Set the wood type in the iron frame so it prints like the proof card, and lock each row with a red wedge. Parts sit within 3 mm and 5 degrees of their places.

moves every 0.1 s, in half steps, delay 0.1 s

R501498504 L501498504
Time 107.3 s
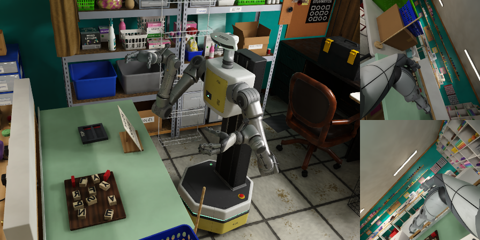C532 R455678673479502402404478519104t509490633i525612635m507613635r489613631e487770712 L541725576403488522524476594104t509510633i525388635m506387635r489387631e637797617

R501494504 L501494504
R501486504e500490500 L501484502e497488499
R501474504e503478501 L501472502e498474501
R501462504e503466503 L501460504e499462503
R501452504e500456500 L501452504e499454498
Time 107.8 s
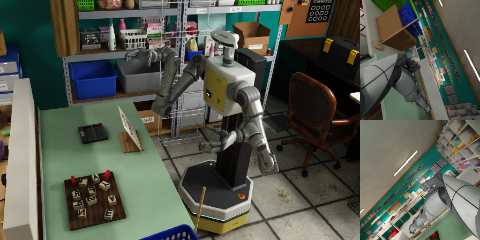C532 R455673673480502402404478519104t509490633i525612635m507613635r489613631e487765711 L541720576403488522524476594104t509510633i525388635m506387635r489387631e637792617

R501442504e496444495 L501442504e498448490
R501446504e497448497 L501446502e497452493
R501450504e499452498 L501448502e498454494
R500456504e503460501 L500454504e498458501
R500452504e500456500 L500452504e499456498
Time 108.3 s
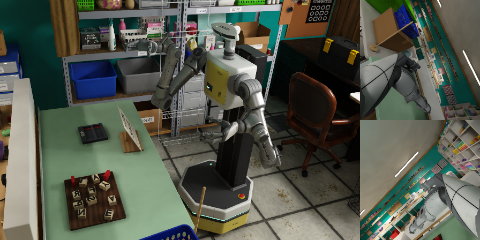C532 R455661673480503402404478519104t509490633i525612635m507613635r489613631e486754711 L541708576403488522524476594104t509510633i525388635m506387635r489387631e637782616

R501456504e501460502 L501456504e498458501
R501456504e503460501 L501454504e498458501
R501456504e503460501 L501456504e499458503
R501452504e500456500 L501452504e499456498
R501454504e500458500 L501454504e499456498
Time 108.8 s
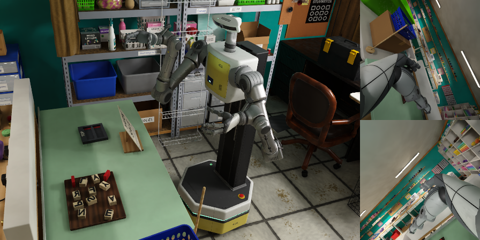C532 R455648673480502402404478519104t509490633i525612635m507613635r489613631e486740711 L541696576403488522524476594104t509510633i525388635m506387635r489387631e637768616

R501458504e503462501 L501456502e498458501
R501458504e503462501 L501458502e499458503
R501456504e503460501 L501456504e498458501
R501456504e503462501 L501456504e498460501
R501464504e506470504 L501464504e498464507
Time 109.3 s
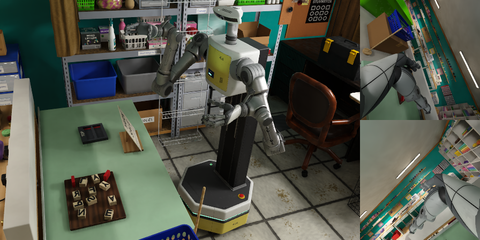C532 R455639672480502402404478519104t509490633i525612635m507613635r489613631e487732711 L541686576403488522524476594104t509510633i525388635m506387635r489387631e637759616

R501476504e507480506 L500476504e499474509
hold
hold
L501496502
hold
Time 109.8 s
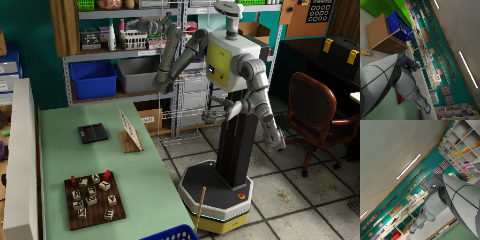C532 R455635672479503402404478519104t509490633i525612635m507613635r489613631e487727712 L541683576403488522524476594104t509510633i525388635m506387635r489387631e637754618

hold
hold
B505503505
B512509513
B521516522
B528522530
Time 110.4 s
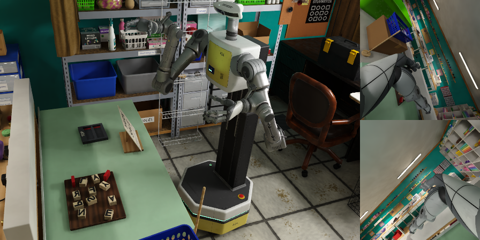C532 R455634667482502402404478517104t509490633i525612635m507613635r489613631e486727703 L543682573403488519522476595104t509510633i525388635m506387635r489387631e639754614

B536527538
R502498499 B542532545
B547537551
B551540556
B554543559
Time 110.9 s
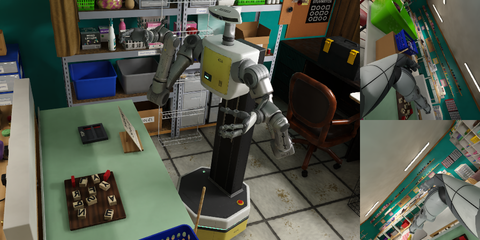C532 R456635628495502400403478504104t509490633i525612635m507613635r489613631e482727671 L556682545401488506509476597104t509510633i525388635m506387635r489387631e645754601

B556544561
B557546562
B556545562
L502496506 B554544560
B551541556
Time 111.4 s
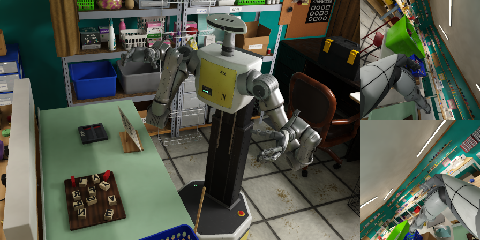C532 R470635565517503401404478483104t509490633i525612635m507613635r489613631e486727614 L586682507402488485488475596104t509510633i525388635m506387635r489387631e660754581

B547537551
B542533546
B536528540
B529522532
B522516523
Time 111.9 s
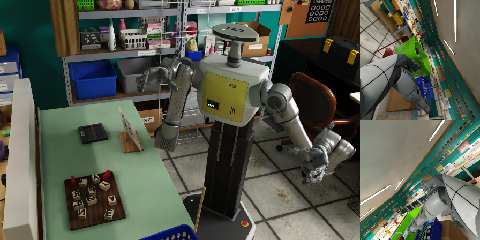C532 R494635516535503406409478465104t509490633i525612635m507613635r489613631e501727564 L618683480407488466470475592104t509510633i525388635m506387635r489387631e678753567

B514510514
hold
hold
hold
hold
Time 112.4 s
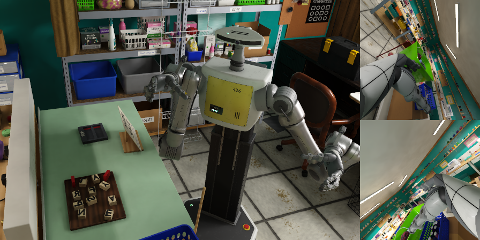C532 R499635507538502408410478462104t509490633i525612635m507613635r489613631e503727557 L624682476408488463467476591104t509510633i525388635m506387635r489387631e680753565

hold
hold
hold
hold
hold
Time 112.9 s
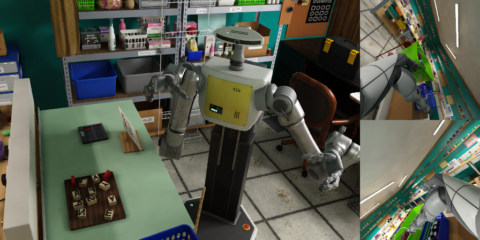C532 R499635507538503408410478462104t509490633i525612635m507613635r489613631e503727558 L624682476408488463467476591104t509510633i525388635m506387635r489387631e680753565

Ri499500500m500498500
Ri497500500m499479498r499489501
Ri494500500m498453484r499455493
Ri493500500m500441458r500437468 L499498503
Rm501458454r501446443
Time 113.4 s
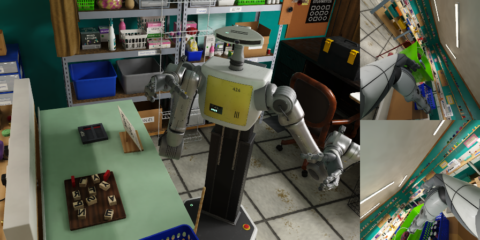C532 R499635507538503408410478462094t509490633i522612635m505589632r488597632e503727558 L624682476408488463467476591104t509510633i525388635m506387635r489387631e680753565

Ri497500500m502482466r502475449
Rr501495472
Rm500499493
Rm500500495r500500498
R499498503r500500499
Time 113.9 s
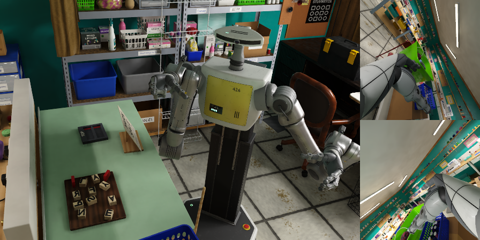C532 R499635507538502408410478462073t509490633i516612634m507547584r489543572e503727558 L624682476408488463467476591104t509510633i525388635m506387635r489387631e680753565

R503496501500500504500
R507492497499500513500e480500503
R514486493498500522500e462500506
R519486487496500529500e450498510
R525486482497498537500e437496513
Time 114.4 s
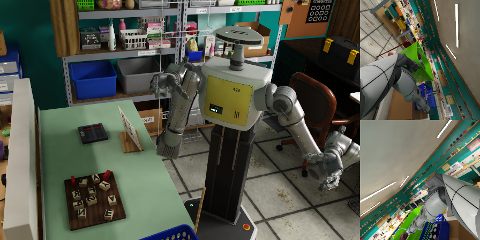C532 R501633506538505408412470462073t509490633i516612634m507547580r489543572e499726558 L624682476408488463467476591104t509510633i525388635m506387635r489387631e680754565

R531494475497496544500e422492519
R538502469498496552500e409488525
R538518460500496558500e401486533
R536534454504494563500e393478540
R528558449507492564500e388474550
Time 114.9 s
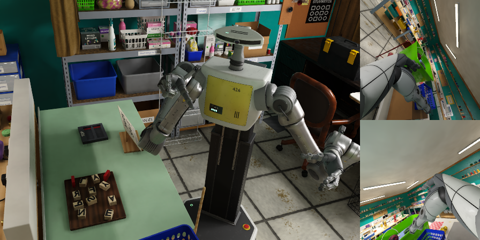C532 R509634498534519408433437462073t509490633i516612634m507547580r489543572e479723563 L624682476408488463467476591104t509510633i525388635m506387635r489387631e680753565

R515582448511490564500e384468562
R497606446516490567500e382462574
R472626448522492564500e385452581
R445646456525492561500e391444590
R416660469530494557500e396438599
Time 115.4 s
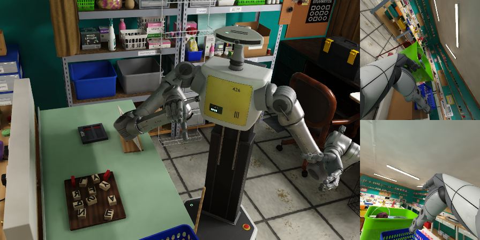C532 R511658483521547414479416450073t509490633i516612634m507547580r489543572e451714578 L624682476408488463467476591104t509510633i525388635m506387635r489387631e680753565

R388668486534494551500e405434606
R364668506536496544500e417428610
R343662526538500539500e429426612
R330650548536502534500e442424609
R326634567536504527500e454426607
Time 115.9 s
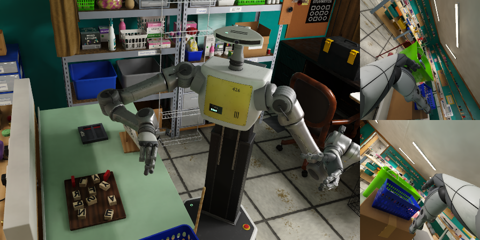C532 R481701481496573432516433427073t509490633i516612634m507547580r489543572e428698605 L624682476408488463467476591104t509510633i525388635m506387635r489387631e680753565

R329614581534504522500e467428600
R336598593532506518500e477434594
R351580598526508514500e485438580
R370564598523510511500
R387550591520508508500
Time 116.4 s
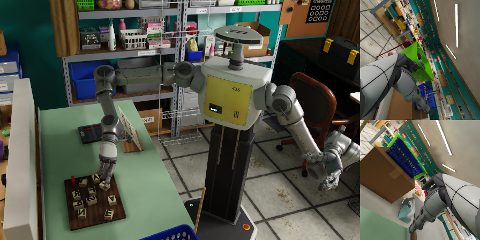C532 R434733506477587456522461411073t509490633i516612634m507547580r489543572e420679636 L624682476408488463467476591104t509510633i525388635m506387635r489387631e680754565

R412534578517506504500
R433524561512506504500
R457514544508506504500
R479506525
R495502510
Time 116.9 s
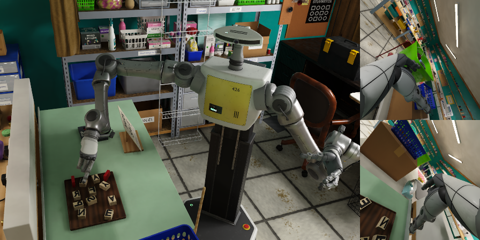C532 R415740522472590467519471406073t509490633i516612634m507547580r489543572e420674645 L624682476408488463467476591104t509510633i525388635m506387635r489387631e680753565

R501500502
hold
hold
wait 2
R503496503
hold
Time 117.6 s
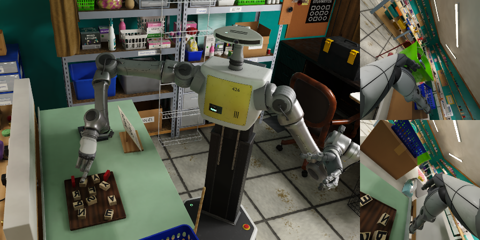C532 R414741523472590468518472406073t509490633i516612634m507547580r489543572e420673646 L624682476408488463467476591104t509510633i525388635m506387635r489387631e680753565

hold
R501498504
hold
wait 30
R500512500502500499500t501503501i500495501
R499528496504498500500t501507501i500491501
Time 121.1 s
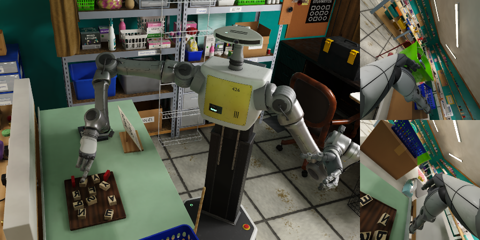C532 R415741523472590468518472406073t509490633i516612634m507547580r489543572e420673646 L624682476408488463467476591104t509510633i525388635m506387635r489387631e680753565

R495558491508498499500t502510501i500489501
R488584485514500497500t502511500i500490500e497528446
R483608478522502496500t502509500i500490500e501518416
R481614473528502496500t502509500i500490500e506508397
R485608478526502497500t502509500i500489500e511506393
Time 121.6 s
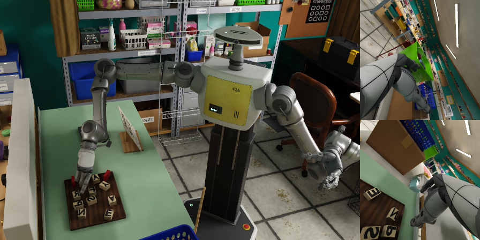C532 R412761520475595480518484403051t511504634i516595635m507547580r489543572e420678629 L624682476408488463467476591104t509510633i525388635m506387635r489387631e680753565

R490594485523500498500t502510500i500490500e514512407
R493568492515500499500t502509500i500495500
R498554501t500502500i500496500
R501528502t501516498i502482497m500500498r500500498
R501514502t500499500i500499500m500499500r501500500
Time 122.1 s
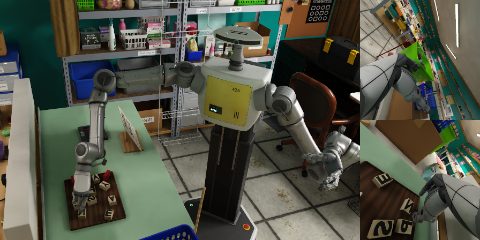C532 R409781517477597493518498402034t513516634i516585636m507547580r489543572e423682617 L624682476408488463467476591104t509510633i525388635m506387635r489387631e680754565

R501504502t500501500m500500501r500500501
Rr500500501
Rt500499500
hold
hold
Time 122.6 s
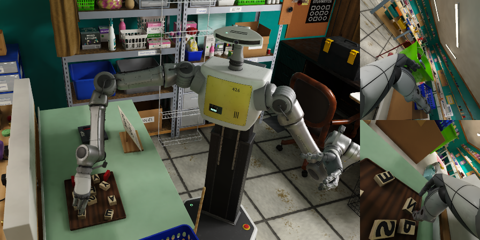C532 R410783517477597493518497402031t513518634i516583636m507547581r489543572e423685616 L624682476408488463467476591104t509510633i525388635m506387635r489387631e680754565

R501504504
R503512503
R503522503500498500500
R503528503
R503526501
R503524501
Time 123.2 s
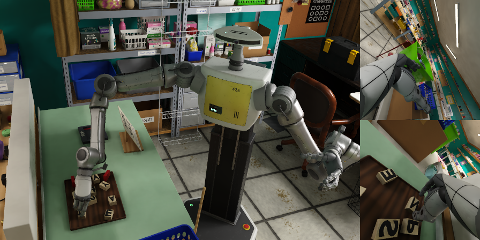C532 R410787517477597493518498402031t513518634i516583636m507547581r489543572e423688616 L624682476408488463467476591104t509510633i525388635m506387635r489387631e680754565

R501514502
R501508504
R501502502
hold
hold
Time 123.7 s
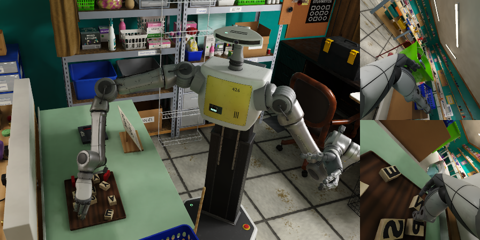C532 R410791517477597493518498402031t513518634i516583636m507547581r489543572e424692616 L624682476408488463467476591104t509510633i525388635m506387635r489387631e680754565

hold
Rt501504500i500496500
Rt501505500i500495500
Rt501505500i500495500
Rt501504500i500495500
Ri500495500
Rt500502500i500497500m500500499
Rt500507499i500493499m500500497r500500498
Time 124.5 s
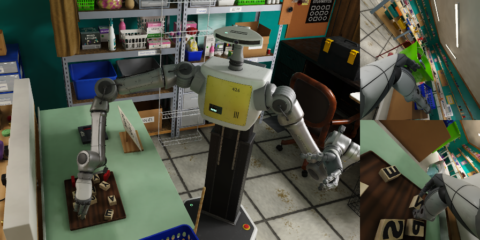C532 R410791517477597493518497402024t514522634i517578636m507547580r489543572e424692616 L624682476408488463467476591104t509510633i525388635m506387635r489387631e680754565

Rt501512498i501488497m500500496r500500497
R501496502t500512497r500500497
R501490502t501514497i502486497m500500497r500500497
R501480502t501514497m500500497r500500497
R501470502t501514497m500500497r500500497
R502458510t501514497m500500497r500500497
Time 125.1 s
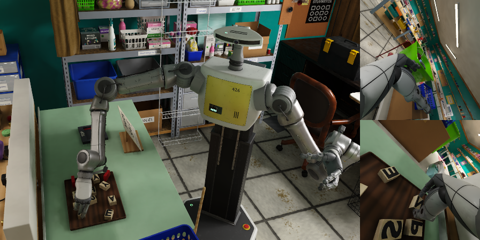C532 R410790517477597493518497402022t514524634i517577635m507547575r489543567e424691616 L624682476408488463467476591104t509510633i525388635m506387635r489387631e680754565

R498442524500498500500t501514497m500500497r500501497
R494440551498494501500t501514498m500500497r500501497
R486448588494490502500t501514498m500500497r500501497
R482464618493484505500t501514498m500500497
R478476634493480505500t501514497m500501498r500501498
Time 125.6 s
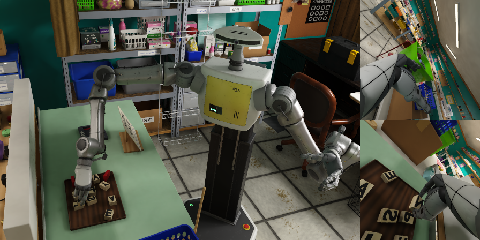C532 R408776529475596489523495403022t514524634i517577635m507547570r489545562e420678635 L624682476408488463467476591104t509510633i525388635m506387635r489387631e680754565

R478484636496478506500t501514497m500501498
R479490638500476506500t501514497r500502499
R479494638503474507500t501513497i501486497
R478496636507472508500t501513497
R479498638509468507500t501514497
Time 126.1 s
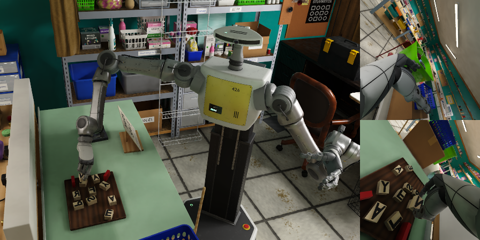C532 R403772560472594483541495409022t514524634i517577635m507548568r489547560e422672657 L624682476408488463467476591104t509510633i525388635m506387635r489387631e680754565

R478500636513466506500t501514497
R477504639515464507500t501514497
R478504636517462506500t501514497
R478506636518460504500t501514497
R478506634520458501500t501514497
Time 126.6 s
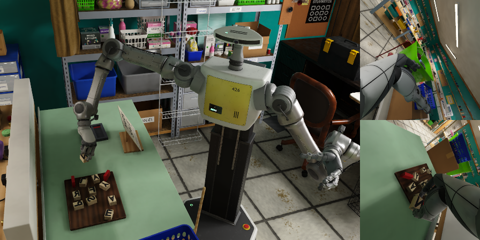C532 R396772597470594484568509428022t514524634i516577635m507548567r489547560e427660671 L624682476408488463467476591104t509510633i525388635m506387635r489387631e680754564

R477508632519454499500t501514497
R476508631516450496500t501514497
R477510628512446493500t501514497
R477512622511444489500t501514497
R477514615508442488500t501514497
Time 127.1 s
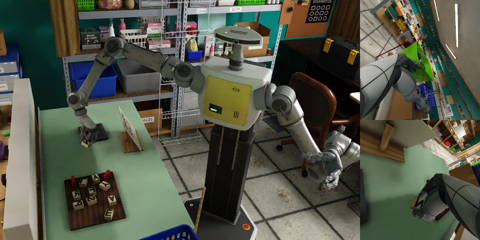C532 R391774627477596484590515460022t514524634i516577635m507548567r489547560e428660674 L624682476408488463467476591104t509510633i525388635m506387635r489387631e680754564

R479516608505440485500t500514497
R481518597501440485500t500514497
R482520584499442485500t500514497
R486520571497446486500t500514497
R491520555498454488500t500514497
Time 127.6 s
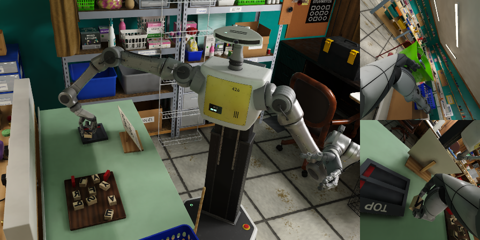C532 R386779653498598479599504510022t514524634i516577635m507548567r489547560e425672669 L624682476408488463467476591104t509510633i525388635m506387635r489387631e680754564

R494518536499464492500t500514497
R496516523500472496500t500514497
R499512513499480498500t500514497
R501506508500490500500t500514497
R501502504t500514497
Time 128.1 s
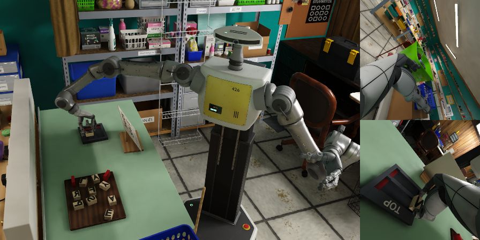C532 R385783662512597478592498540022t514524634i516577635m507548567r489547560e423683664 L624682476408488463467476591104t509510633i525388635m506387635r489387631e680754564

Rt500514497
Rt500514497
Rt500514497
Rt500514497
Rt500514497
Rt500514497
R504500500500498500500t500514497
R509504501t500514497
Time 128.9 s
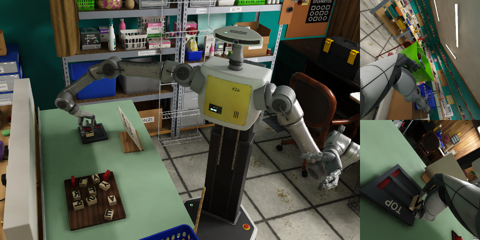C532 R385784662512597479591498541022t514524634i516577635m507548567r489547560e423684664 L624682476408488463467476591104t509510633i525388635m506387635r489387631e680754564

R509508501t500514497
R507508502501500502500t500514497
R504508500t500514497
R503508501t500514497
R503510501t500514497
